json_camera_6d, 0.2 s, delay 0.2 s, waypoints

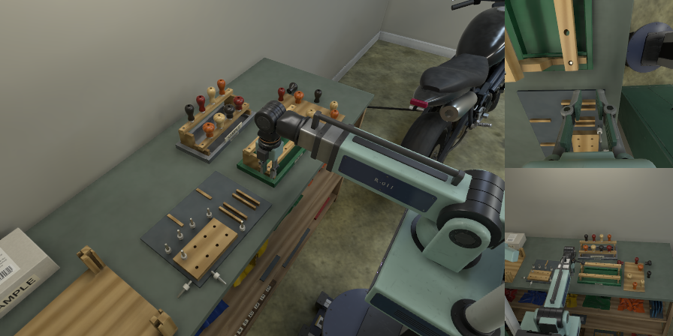R 53 10 1023, 1 67 74, 81 42 -40, 24. Base. Camera 1732, -1 -68 -74
{"arm": {"position": [0.053, 0.010, 1.023], "rotation": [0.582, -0.606, 0.542, 0.813, 0.424, -0.399], "gripper": 0.024}, "base": [0.000, 0.000, 0.000]}

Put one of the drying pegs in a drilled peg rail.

{"arm": {"position": [-0.001, 0.093, 0.956], "rotation": [0.582, -0.601, 0.547, 0.813, 0.424, -0.399], "gripper": 0.024}, "base": [0.000, 0.000, 0.000]}
